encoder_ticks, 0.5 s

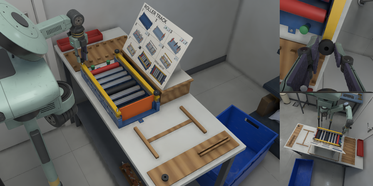R joints -114 110 79 105 68 95 -101, 475 393 144, 0 1 -100, -96 -29 0, 27. Torso joints 618. Base. Camera 86 -857 1076, 38 62 -68, 86 -52 1
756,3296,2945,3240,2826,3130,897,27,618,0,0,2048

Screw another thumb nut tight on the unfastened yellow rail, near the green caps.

755,3290,2952,3246,2833,3123,895,17,618,0,0,2048
